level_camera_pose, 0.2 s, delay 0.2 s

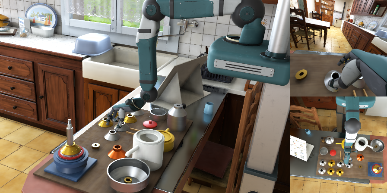R -112 682 1236, -36 88 -30, -63 0 78, 36, tips 15 12 124, 16 81 125, 6 44 74. Camera 750, 2 39 92, 100 -6 0
R472670559464588470437500578036t500500500i500500500m500500500

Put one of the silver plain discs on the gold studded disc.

R472671560464588470437500578036
